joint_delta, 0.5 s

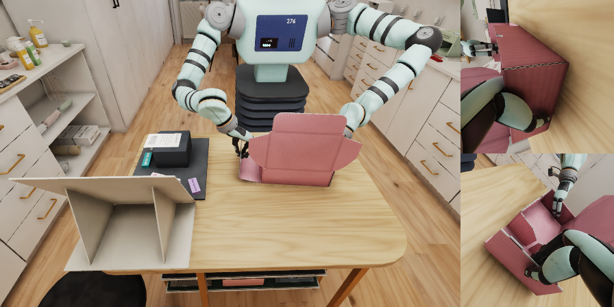R joints 38 32 -19 91 103 -109 -15, 482 -164 69, -1 -7 -100, 10 99 -7, 0, tips 13 32 104, 19 42 106, 3 43 104. L joints 81 52 -111 102 -12 -21 57, 516 114 21, 67 2 -75, 1 100 3, 6, tips 14 -32 104, 18 -50 104, 3 -51 104. Torso joints 277. Base. Camera 1079 -215 565, -77 2 -64, 3 100 0

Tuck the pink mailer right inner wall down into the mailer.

R587506426521511455630501t505535480i495475485m501492494 L496500503498496501500494t502492497i500503499m500503499 B500500500
